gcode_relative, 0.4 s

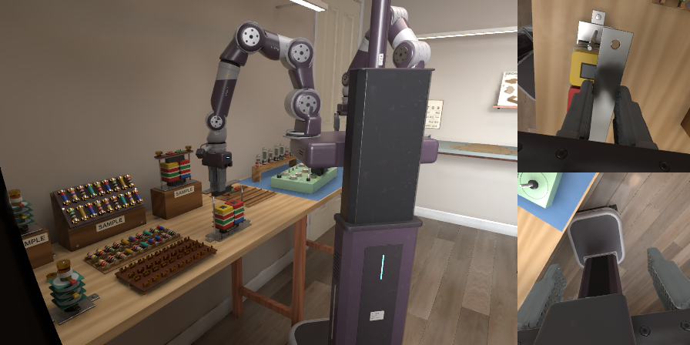R 335 -101 303, 0 0 -100, 0 -100 0, 94. L 48 484 168, 0 0 -100, 71 70 0, 26. Base. Camera -1015 508 498, 95 -15 -26, -15 -99 0

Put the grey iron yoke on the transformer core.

T1 G91 G1 X0.0 Y-0.3 Z0.0
T2 G91 G1 X-7.3 Y-21.4 Z-4.5 A0.0 B0.0 C0.0 S15.2
